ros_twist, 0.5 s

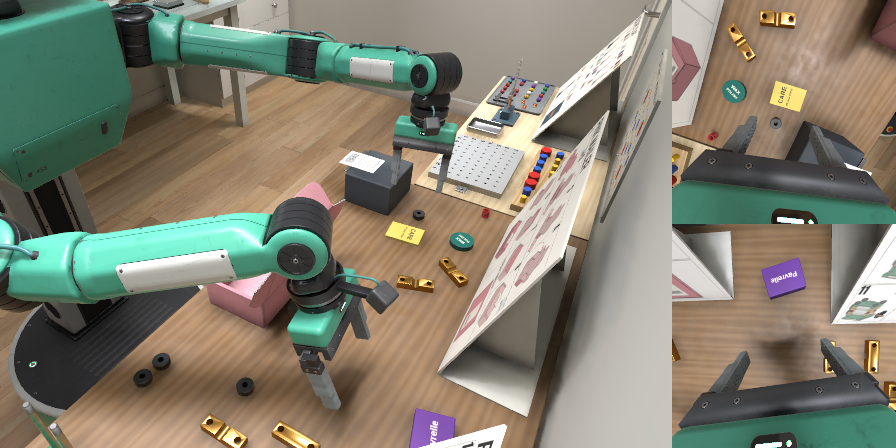R 854 -133 90, 30 5 -95, 15 -99 0, 105. L 772 292 108, 4 -15 -99, -97 -22 0, 78. Base. Camera 1023 -471 632, -38 68 -63, 86 51 2

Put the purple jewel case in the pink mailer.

right_twist: {linear: {x: 0.001, y: 0.000, z: -0.003}, angular: {x: 0.00, y: 0.00, z: 0.00}}
right_gripper: {position: 0.105}
left_twist: {linear: {x: 0.002, y: 0.000, z: -0.002}, angular: {x: 0.00, y: 0.00, z: 0.00}}
left_gripper: {position: 0.078}
cmd_vel: {linear: {x: 0.132, y: 0.005}, angular: {z: 0.005}}
